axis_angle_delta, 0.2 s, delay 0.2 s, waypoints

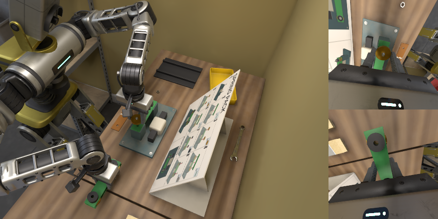R 409 -286 61, 0 0 -100, -100 4 0, 35. L 418 -54 122, 0 0 -100, -100 3 0, 41. Base. Camera 686 -519 823, -21 59 -78, 93 36 2

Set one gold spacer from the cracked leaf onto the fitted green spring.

right position: 0.0 0.1 0.2; rotation: -0.60 0.80 0.04 0.4; gripper: 2.5
left position: 0.0 0.0 -0.3; rotation: -0.40 -0.22 0.89 0.5; gripper: 3.1
base: 0.0 0.0 0.0
